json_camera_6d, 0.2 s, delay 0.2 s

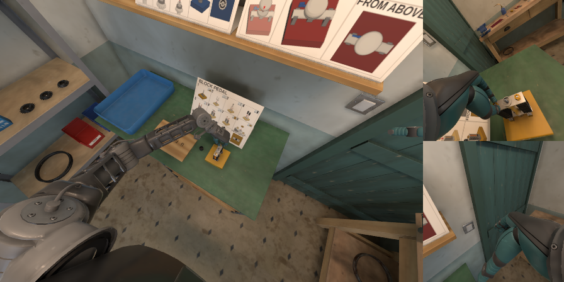R 415 -17 269, 0 -15 99, 100 1 0, 96, tips 15 -12 123, 21 106 124, 4 106 125, -13 107 122. L 52 20 778, 0 43 90, -96 -25 12, 0, tips 16 -37 124, 16 -58 125, 7 -44 70, -10 -40 62. Base. Head 31 64. Camera 846, 0 -44 -90
{"right": {"position": [0.415, -0.017, 0.269], "rotation": [0.008, -0.988, -0.152, 1.000, 0.009, -0.002], "gripper": 0.096, "thumb": [0.015, -0.012, 0.123], "index": [0.021, 0.106, 0.124], "middle": [0.004, 0.106, 0.125], "ring": [-0.013, 0.107, 0.122]}, "left": {"position": [0.052, 0.020, 0.778], "rotation": [-0.272, 0.870, -0.412, -0.962, -0.246, 0.115], "gripper": 0.000, "thumb": [0.016, -0.037, 0.124], "index": [0.016, -0.058, 0.125], "middle": [0.007, -0.044, 0.070], "ring": [-0.010, -0.040, 0.062]}, "base": [0.000, 0.000, 0.000], "head": [0.533, 1.115]}

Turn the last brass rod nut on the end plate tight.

{"right": {"position": [0.415, -0.017, 0.269], "rotation": [0.008, -0.988, -0.152, 1.000, 0.009, -0.002], "gripper": 0.096, "thumb": [0.015, -0.012, 0.123], "index": [0.021, 0.106, 0.124], "middle": [0.004, 0.106, 0.125], "ring": [-0.013, 0.107, 0.122]}, "left": {"position": [0.053, 0.020, 0.777], "rotation": [-0.928, 0.333, -0.167, -0.372, -0.835, 0.406], "gripper": 0.000, "thumb": [0.016, -0.045, 0.121], "index": [0.017, -0.049, 0.122], "middle": [0.007, -0.044, 0.065], "ring": [-0.010, -0.042, 0.058]}, "base": [0.000, 0.000, 0.000], "head": [0.533, 1.115]}
